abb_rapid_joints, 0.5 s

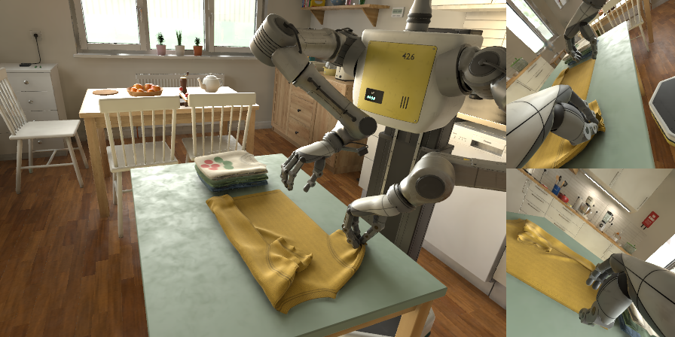R joints 99 12 -112 123 -133 103 -24, 441 -29 63, 29 -8 -95, 92 -25 30, 46, tips 14 20 134, 25 81 135, 6 82 135, -11 82 132. L joints 27 69 -55 135 61 -47 -4, 446 203 20, 0 0 -100, -32 95 0, 0, tips 18 -49 132, 24 -58 135, 6 -57 134, -11 -55 132. Torso joints 695. Camera 1065 561 489, -56 -72 -41, -80 59 5
T_ROB_R: MoveAbsJ [98.7,11.7,-111.6,123.4,-133.0,103.2,-24.2], vmax, fine, tool0;
T_ROB_R: g_MoveTo 45.6;
T_ROB_R: Set_thumb [13.5,19.8,133.9];
T_ROB_R: Set_index [24.5,81.4,135.5];
T_ROB_R: Set_middle [6.4,81.8,135.3];
T_ROB_R: Set_ring [-11.3,82.3,131.6];
T_ROB_L: MoveAbsJ [27.4,69.2,-54.7,134.8,61.1,-46.7,-4.3], vmax, fine, tool0;
T_ROB_L: g_MoveTo 0.0;
T_ROB_L: Set_thumb [18.4,-48.7,132.0];
T_ROB_L: Set_index [24.2,-58.3,134.8];
T_ROB_L: Set_middle [5.8,-57.3,134.1];
T_ROB_L: Set_ring [-11.3,-55.0,131.6];
Set_torso [694.9];

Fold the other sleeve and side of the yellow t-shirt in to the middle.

T_ROB_R: g_MoveTo 45.4;
T_ROB_R: Set_thumb [13.3,19.7,133.9];
T_ROB_R: Set_index [24.6,81.7,135.5];
T_ROB_R: Set_middle [6.4,82.2,135.3];
T_ROB_R: Set_ring [-11.4,82.1,131.5];
T_ROB_L: MoveAbsJ [28.2,69.9,-52.3,136.8,59.4,-49.4,2.9], vmax, fine, tool0;
T_ROB_L: Set_thumb [20.2,-69.4,122.0];
T_ROB_L: Set_index [22.1,-44.2,128.8];
T_ROB_L: Set_middle [5.8,-50.6,131.4];
T_ROB_L: Set_ring [-11.3,-53.7,131.6];
